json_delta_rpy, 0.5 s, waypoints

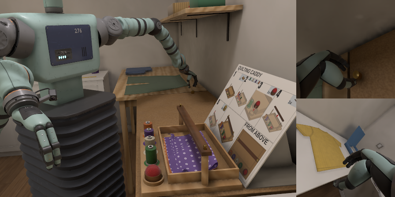R 400 -333 196, 25 -8 -96, 93 -26 26, 45, tips 13 10 105, 18 68 105, 3 68 105. L 176 818 53, 0 0 -100, -39 -92 0, 32, tips 13 -17 104, 18 -62 105, 3 -62 105. Base. Camera 793 -541 424, -56 78 -29, 82 57 -7

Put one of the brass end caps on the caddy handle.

{"right": {"position": {"x": 0.4, "y": -0.1, "z": -0.2}, "thumb": {"thumb_x": 0.3, "thumb_y": 0.0, "thumb_z": 0.0}, "middle": {"middle_x": 0.0, "middle_y": -0.3, "middle_z": 0.0}}, "left": {"position": {"x": 2.6, "y": 2.8, "z": -37.2}, "rotation": {"roll": 0.0, "pitch": 0.1, "yaw": 0.0}, "thumb": {"thumb_x": -0.1, "thumb_y": 0.0, "thumb_z": 0.0}, "index": {"index_x": 0.0, "index_y": -0.7, "index_z": 0.0}, "middle": {"middle_x": 0.0, "middle_y": 0.1, "middle_z": 0.0}}, "base": {"forward": 0.0, "left": 0.1, "turn_left": 0.0}}
